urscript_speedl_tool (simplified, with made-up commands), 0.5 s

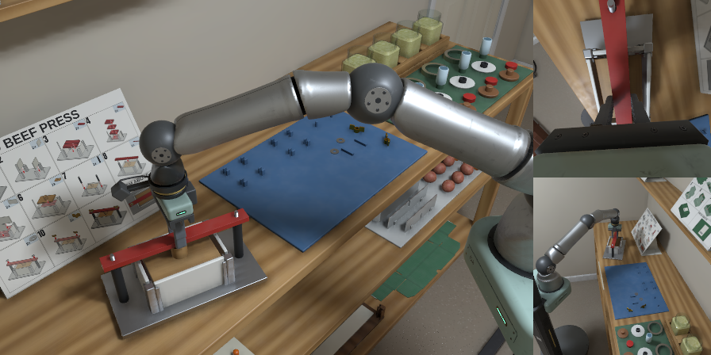R -183 756 749, 0 100 0, -46 0 89, 29. Base. Camera 892, -1 63 78, 100 1 0

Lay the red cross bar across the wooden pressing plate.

speedl(in_tool([0.001, 0.000, 0.009, 0.00, 0.00, 0.00]), a=5)
rq_move(161)
set_base([0.000, 0.000, 0.000])
